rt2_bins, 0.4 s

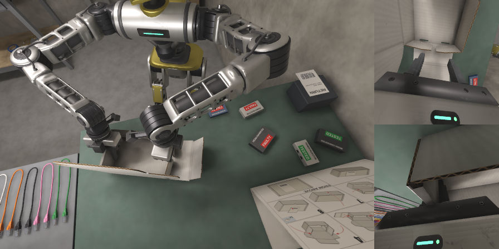R 532 -113 22, 40 1 -92, -8 100 -3, 11. L 487 133 116, 1 -3 -100, -100 1 -1, 58. Base. Camera 613 254 641, -38 -15 -91, -19 98 -8

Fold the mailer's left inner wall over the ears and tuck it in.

0 128 129 134 135 128 128 255 117 160 156 106 112 55 117 128 128 128
